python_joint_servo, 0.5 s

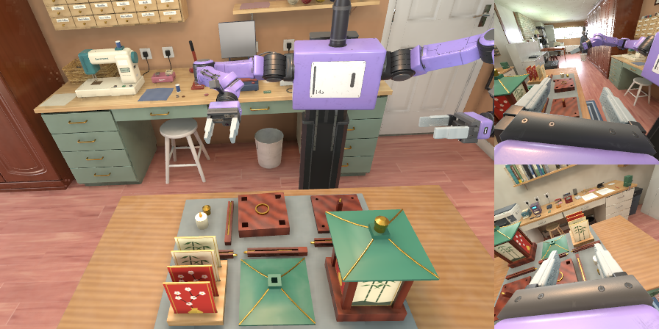R joints 124 93 65 127 31 55 43, 547 -378 257, 93 -2 -36, -5 -100 -7, 66. L joints 135 54 27 88 56 -88 82, 512 206 278, 1 -100 -6, -97 1 -25, 94. Torso joints 741. Base. Camera 1279 -173 733, -78 -14 -61, -12 99 -7
right.servo_j([2.168, 1.630, 1.137, 2.224, 0.540, 0.952, 0.749])
right.gripper.move(0.066)
left.servo_j([2.360, 0.936, 0.466, 1.544, 0.974, -1.542, 1.425])
left.gripper.move(0.094)
torso.move(0.741)
base.move(0.000, 0.000, 0.000)

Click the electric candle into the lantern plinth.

right.servo_j([1.982, 1.296, 0.979, 1.912, 0.339, 0.994, 1.108])
left.servo_j([2.360, 0.936, 0.467, 1.544, 0.974, -1.544, 1.426])
